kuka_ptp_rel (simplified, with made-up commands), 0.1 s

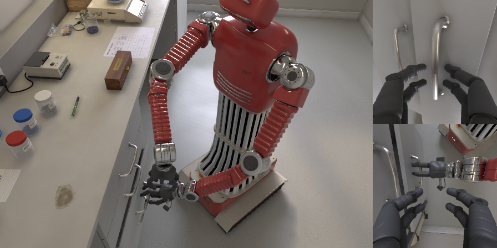R joints 90 -12 -109 49 92 -77 -73, 578 91 707, 3 -10 -99, -70 70 -9, 46, tips 19 -31 147, 18 31 146, -18 31 147, -18 -31 147. L joints 44 13 -84 46 -137 -17 7, 605 -25 504, 63 -68 -38, 26 -28 93, 35, tips 19 26 147, 18 -25 146, -18 -25 147, -18 25 147. Torso joints 326. Camera 927 678 1788, -43 -53 -73, -78 63 0

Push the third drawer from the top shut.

L: PTP_REL {A1 0.91, A2 -1.73, A3 -1.44, A4 -2.76, A5 -0.10, A6 -0.86, A7 1.71}
L: GRIP(38.7)
